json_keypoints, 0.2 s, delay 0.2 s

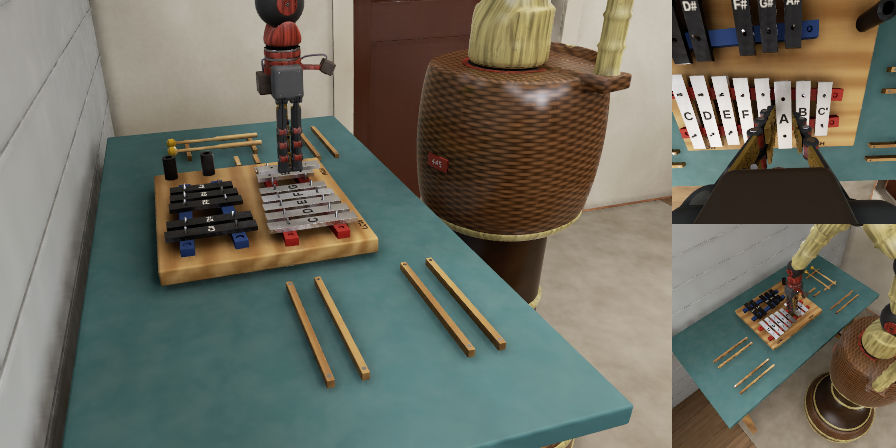R 512 -70 98, 0 0 -100, -25 -97 0, 24. Base. Camera 968 864 488, -46 -76 -46, -85 52 -1
{"arm": {"points": [511.8, -69.4, 218.3, 517.1, -48.1, 98.3, 506.1, -91.0, 98.4]}, "base": [0.0, 0.0, 0.000]}

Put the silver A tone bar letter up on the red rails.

{"arm": {"points": [511.4, -69.2, 216.2, 516.2, -52.0, 96.2, 507.2, -86.1, 96.2]}, "base": [-0.1, -0.2, 0.000]}
